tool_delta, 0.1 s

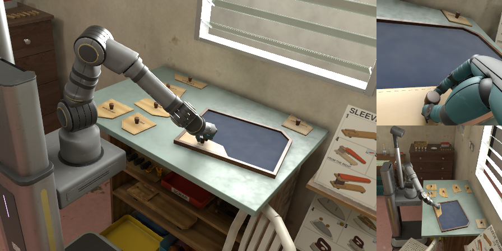R 105 693 1055, -11 90 42, 96 -2 29, 5, tips 13 27 105, 13 53 106, 6 37 53. Base. Camera 1588, 4 52 85, 100 -8 0

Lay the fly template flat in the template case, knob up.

R501500500500501500495t500502500i501498500m500500501
